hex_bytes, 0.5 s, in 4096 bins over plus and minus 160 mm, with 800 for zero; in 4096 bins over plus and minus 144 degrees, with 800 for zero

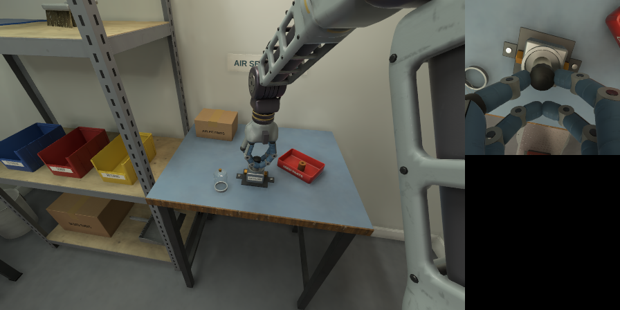R 82 411 495, -1 100 0, 99 1 10, 20, tips 18 -18 146, 18 18 146, -18 5 142, -18 -6 142. Camera 505, 0 61 79, 100 0 0

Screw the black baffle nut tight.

8247878028038009C7F4D800800800800800800800800800800800800
